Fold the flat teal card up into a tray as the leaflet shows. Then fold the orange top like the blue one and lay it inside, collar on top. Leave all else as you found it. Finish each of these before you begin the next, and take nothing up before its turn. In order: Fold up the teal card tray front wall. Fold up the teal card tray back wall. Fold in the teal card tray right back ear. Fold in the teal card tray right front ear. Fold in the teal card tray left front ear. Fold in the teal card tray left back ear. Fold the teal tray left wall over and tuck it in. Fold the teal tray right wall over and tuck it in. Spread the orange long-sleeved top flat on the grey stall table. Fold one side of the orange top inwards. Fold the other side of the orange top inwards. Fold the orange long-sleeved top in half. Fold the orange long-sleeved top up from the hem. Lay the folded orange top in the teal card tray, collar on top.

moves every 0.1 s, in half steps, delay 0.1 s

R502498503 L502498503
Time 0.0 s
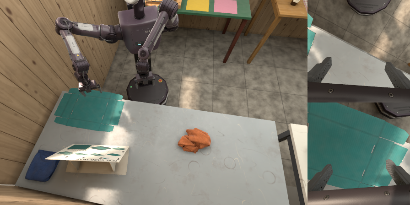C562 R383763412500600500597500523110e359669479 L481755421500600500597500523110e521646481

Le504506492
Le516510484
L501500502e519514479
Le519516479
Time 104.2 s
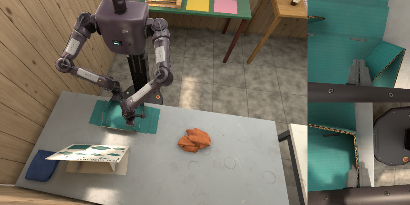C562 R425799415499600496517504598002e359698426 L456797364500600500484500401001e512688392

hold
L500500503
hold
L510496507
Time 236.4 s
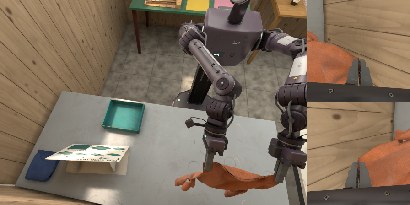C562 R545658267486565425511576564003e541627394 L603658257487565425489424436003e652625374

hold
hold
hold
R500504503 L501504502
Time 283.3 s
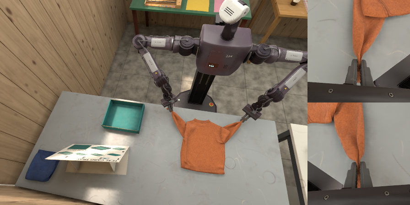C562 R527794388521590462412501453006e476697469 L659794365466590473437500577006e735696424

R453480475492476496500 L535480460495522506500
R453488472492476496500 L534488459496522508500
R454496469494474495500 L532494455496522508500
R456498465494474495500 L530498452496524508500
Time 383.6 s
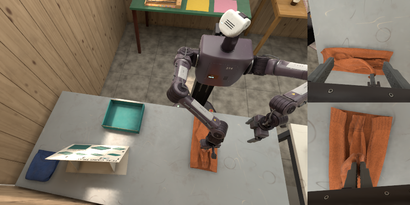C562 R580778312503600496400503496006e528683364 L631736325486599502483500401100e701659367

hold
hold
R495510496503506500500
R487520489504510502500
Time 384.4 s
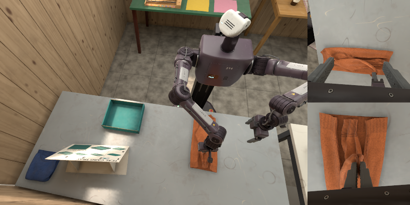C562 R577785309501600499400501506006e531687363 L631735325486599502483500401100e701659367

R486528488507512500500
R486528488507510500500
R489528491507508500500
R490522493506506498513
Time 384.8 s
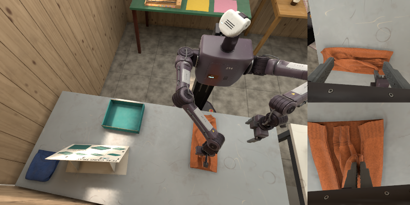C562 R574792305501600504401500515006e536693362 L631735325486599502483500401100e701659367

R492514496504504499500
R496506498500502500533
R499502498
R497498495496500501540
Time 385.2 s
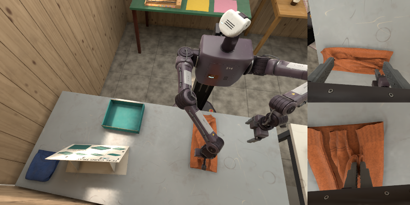C562 R573795304501600507401500517007e540697361 L631735325486599502483500401100e701659367

R496492491493500500532
R495488486491500501500
R495490493
R498496501
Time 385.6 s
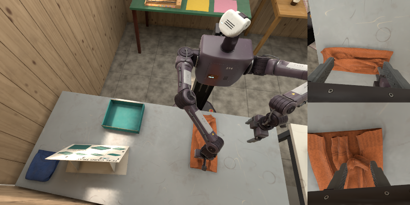C562 R573793301500600502401500517047e539696361 L631735325486599502483500401100e701659367

hold
hold
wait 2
R499498506
hold
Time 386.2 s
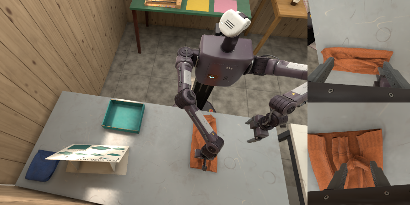C562 R573793301500600502401500517047e539696361 L631735325486599502483500401100e701659367

R499498506
hold
hold
hold
R496474501496510501504
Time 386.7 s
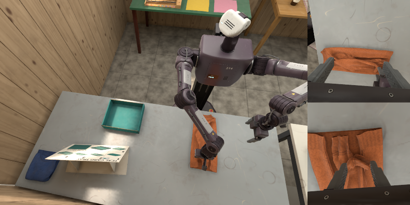C562 R573793301500600502401500517047e539696361 L631735325486599502483500401100e701659367

R492448496491518501508
R489440498488522501500
R490444503488522501512
R486446505494524499500
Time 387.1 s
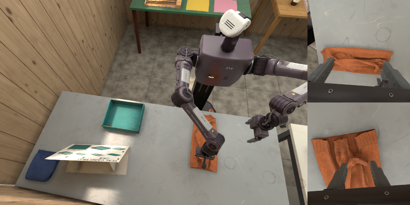C562 R572785300500600496404501528051e533690362 L631735325486599502483500401100e701659367

R484448509498524497504
R482450516499524496500e474468511
R476448522499526496504e472458515
R472446530501528494500e465458520
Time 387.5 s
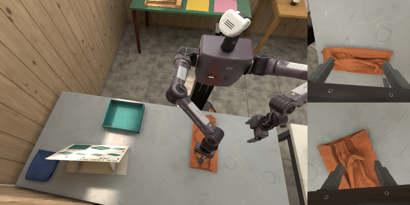C562 R569773302500600493411503545063e526684365 L631735325486599502483500401100e701659367

R468446535501528494504e463458524
R466448539501528494500e459458529
R466450541501530494504e459460532
R464452543502530496500e457468536
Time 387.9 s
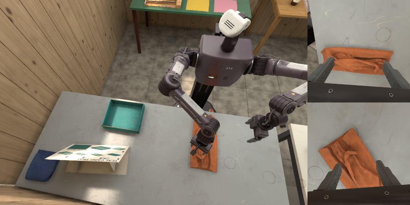C562 R562761308503600493423507564071e516673371 L631735325486599502483500401100e701659367

R465454544502530496505e458474537
R467456543501530494500e461474538
R470460541501530494503e467468540
R473468538502532496500e474476536
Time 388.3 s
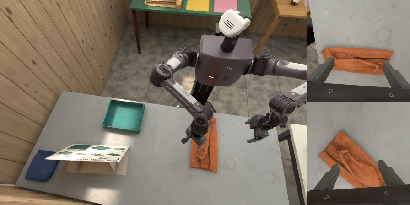C562 R555751318505600492441509580080e505666380 L631735325486599502483500401100e701659367

R477470536504530495503e479484529
R479472532505530494500e480488527
R480474531507530495503e483488524
R483476532507528495500e485490523
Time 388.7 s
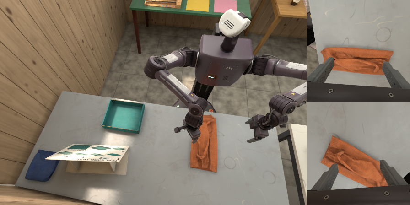C562 R549744325507600493462509592086e499662388 L631735325486599502483500401100e701659367

R483478532505526497503e486488525
R485480530505526497500e487490524
R485480528505526497503e489490523
R487482526507526495500e487496519
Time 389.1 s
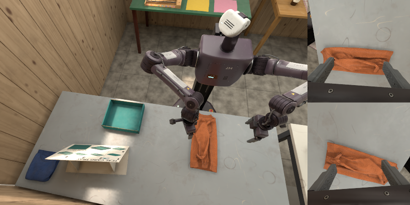C562 R545740331509599495483506598092e495659395 L631735325486599502483500401100e701659367

R489486525504526495503e487500519
R490488527504524495500e489494523
R491488526505522497503e493488522
R492492523505522497500e493494517
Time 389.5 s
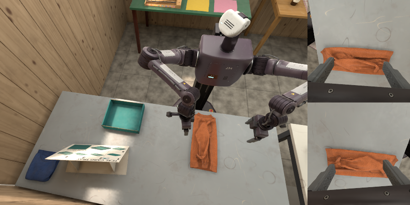C562 R543737337512599497503503600098e492658401 L631735325486599502483500401100e701659367

R493496522505522497500
R495496513
R497498507
R500500503500500500500
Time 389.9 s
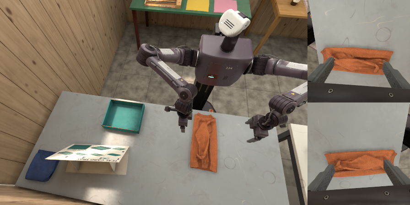C562 R541735341514599498517500599101e489658404 L631735325486599502483500401100e701659367

hold
hold
R502498503
R512504516500500500495 L494504516500500500495
R531514537498500501500 L482514544497500500500
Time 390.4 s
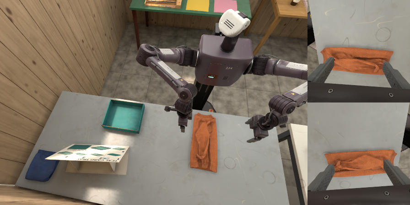C562 R541736341514599498517500599101e489658404 L631736325486599502483500401100e701659367

R544522552498500501490 L476522566497500500490
R548524557498500501500 L475524572
R547526555498500501490 L474528567499500498495
R545530554498500501500e505502489 L475532565e490498493
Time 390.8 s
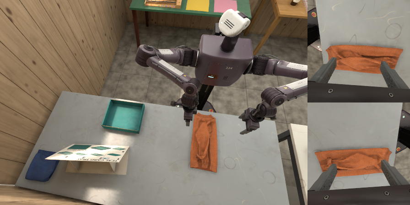C562 R551741352512599496517501598085e488660405 L625741339487599501483499401085e703661367

R544534552498500501494e508500484 L475534562497500500494
R544538552498500501500e511502477 L476536563497500500500
R544540552498500501494e516502471 L475538565499500498494
R543542550498500501500 L475542562497500500500
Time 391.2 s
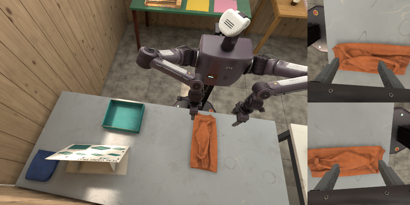C562 R561749364511599495517503598073e489660402 L620749353488599499483497401073e700661365

R539544548498500501493 L478546559497500500493
R537548545498500501500 L480548555
R532546538498500501494 L482546547499500498494e456528458
R526540530498500501500 L485540538e467576447
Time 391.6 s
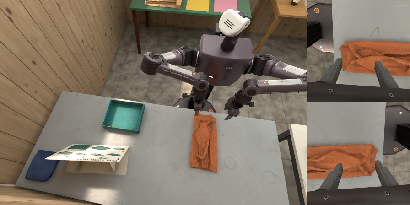C562 R569759374509599494518505598060e495661393 L615759365489599497483496402060e691662358

R521536527500500503500 L488536531497500500500e478614445
R522540524500500503493 L491540529497500500493e474602457
R523548525498500501500 L490548531497500500500e456550472
R520554525497500502494 L489554530497500500494e452514480
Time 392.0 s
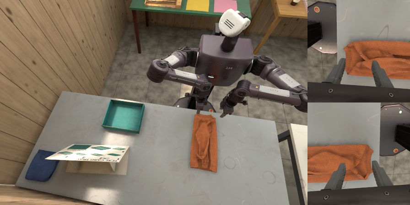C562 R574769379507599493518506598053e503664383 L612769372490599496483494402053e684681347

R513556522 L490556527497500500500e456520482
R510554515498500501494 L494554519497500500494
R507552510497500502500 L496554512496500498500
R505552507e526536474 L499554508
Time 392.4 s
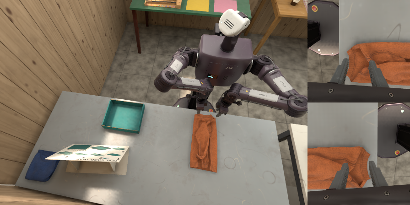C562 R577781383506599491518508598041e513671373 L610781376491599494483492402041e674686343

R503552505e518536480 L499552506
R501554504e516540484 L500552503
R500556503 L500554503
R501556502 L501556502
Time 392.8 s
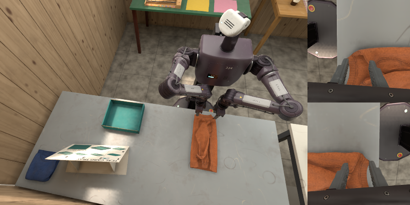C562 R578794383505599491517508598041e518680368 L610794377492599493483491402041e670695341

R500556500 L501556502
R498542501 L501544502
R500518503 Le498506501
L500502503
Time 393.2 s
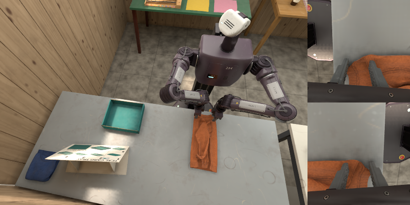C562 R578804383505599491517508598041e519690366 L610804377492599493483492402041e669704342

R500500503500500500497 L500500503500500500497
R501500502500500500509
hold
hold
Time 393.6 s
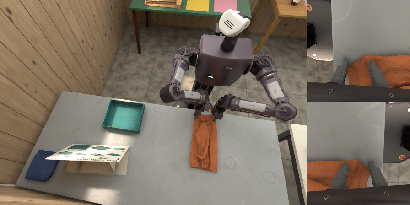C562 R578804383505599490517509598041e520690366 L610804377492599493483491402041e669703341

hold
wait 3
L498500501500500500503
hold
R502500499
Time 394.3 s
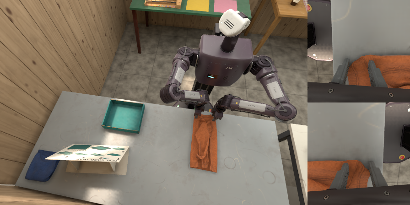C562 R578804383505599490517509598040e520690366 L610804377492599493483491402038e669703341

hold
L501500502
L501500502500500500497
hold
hold
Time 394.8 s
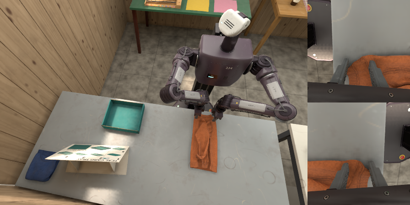C562 R578804383505599490517509598040e520690366 L610804377492599493483491402041e669703341

hold
hold
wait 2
R501502502500500500490 L500502503500500500493
R500502497498500501490 L499502498498500501500
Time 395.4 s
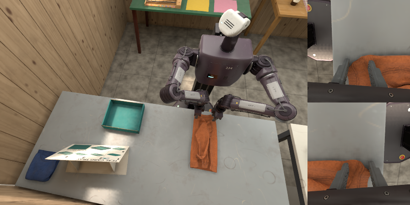C562 R578804383505599490517509598040e520690366 L610804377492599493483491402032e669703341

R500502493496500501490 L499502496496500501492
R499502491493500500500 L498502494496500501500
R498502487491502501500 L497502492496500501490
R498502487491502501490 L497500490493500500490
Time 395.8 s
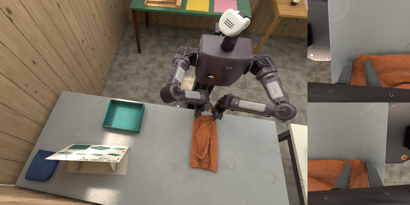C562 R578804382505599488517511598031e520690366 L610804376491599489483488402017e668703341

R498502487488500501490 L499502491491500501495
R499500491488500501490 L500502493490500503500
R498500487490500503490 L500502493490498503495
R498502487492500503490 L500502493493498500495
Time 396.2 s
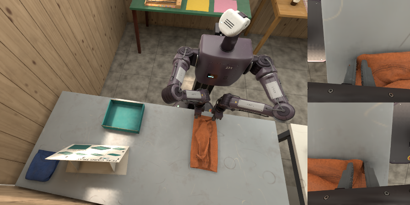C562 R578804380504598481518518597021e522691365 L609804374490598483484481403005e667703341

L499502496497500500500
hold
R499502498499500498494
R500502500499500498494e500496500 L500502500
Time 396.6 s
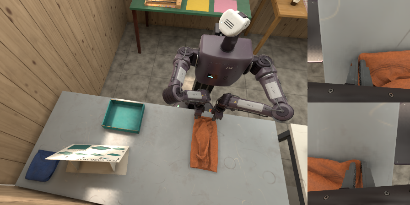C562 R577804379503598479518520596011e523691364 L609804373490598481484479404003e666704341

R500502503
hold
hold
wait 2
R500484500 L500484497
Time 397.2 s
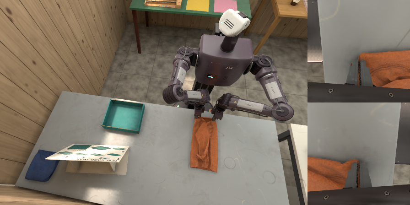C562 R577804378504597478518521596004e523690365 L609804373490598481484479404003e666704341

R499466496 L500466493
R497460490 L499458491
R498460487 L497460490
R497462482 L496464483503500500500
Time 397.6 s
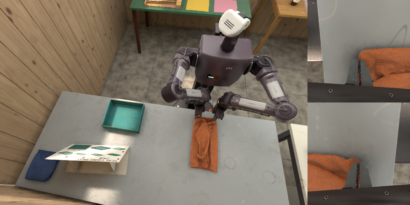C562 R577799377504598478518521596004e521685366 L609798371490598481484479404003e667700341

R495464476502500499500 L494464475e524464503
R495468469 L495466469
R496470466502500499500 L493470466
R495472465504500499500e477474519 L493474463503500500500
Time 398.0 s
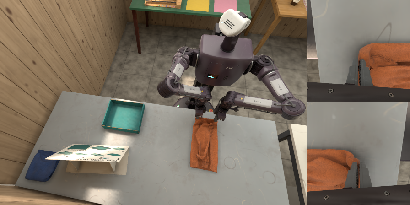C562 R576791371504598479518520596004e516678369 L608790365489598482484480403003e672692342

R493476463e478474518 L494476460506500501500
R493478459503500498500 L493478459506502501500
R492480454503500498500 L493480456
R491482453503500498500 L492484454504500499500
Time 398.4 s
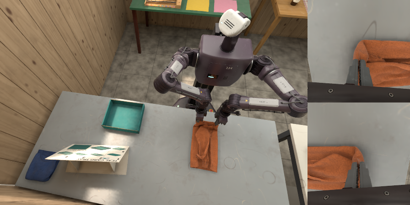C562 R575785362505598482518517597004e511673373 L606785356489598485484483403003e678688344

R491486453505500497500 L491486453506500501500
R491490450506500498500 L491490450506500501500
R493494449506498498500e500498500 L493492449507500500500
R494496450506498498500e505498497 L493494449507500500500
